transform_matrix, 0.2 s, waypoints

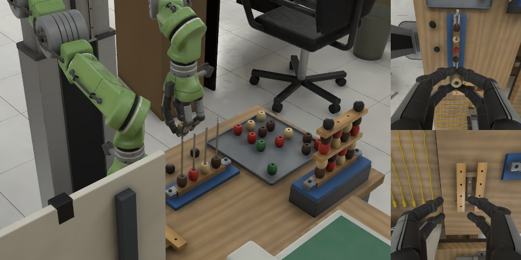R 554 -272 127, 0 1 -100, -1 100 1, 46, tips 18 -31 146, 18 31 147, -18 31 147, -18 -31 147. L 471 -57 208, 0 0 -100, 100 1 0, 0, tips 18 9 146, 18 -7 145, -18 -7 145, -18 8 146. Base. Camera 1361 -853 1019, -60 57 -57, 67 74 3
right matrix: -1.000 -0.010 0.000 0.554 -0.010 1.000 0.005 -0.272 0.000 0.005 -1.000 0.127; gripper: 0.046; thumb: 0.018 -0.031 0.146; index: 0.018 0.031 0.147; middle: -0.018 0.031 0.147; ring: -0.018 -0.031 0.147
left matrix: -0.007 1.000 0.003 0.471 1.000 0.007 -0.001 -0.057 -0.001 0.003 -1.000 0.208; gripper: 0.000; thumb: 0.018 0.009 0.146; index: 0.018 -0.007 0.145; middle: -0.018 -0.007 0.145; ring: -0.018 0.008 0.146
base: 0.000 0.000 0.000

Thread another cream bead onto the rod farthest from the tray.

right matrix: -1.000 -0.010 -0.001 0.554 -0.010 1.000 0.004 -0.272 0.001 0.004 -1.000 0.127
left matrix: -0.007 1.000 0.004 0.471 1.000 0.007 -0.001 -0.056 -0.001 0.004 -1.000 0.195; thumb: 0.018 0.008 0.145; index: 0.018 -0.006 0.145; ring: -0.018 0.007 0.145
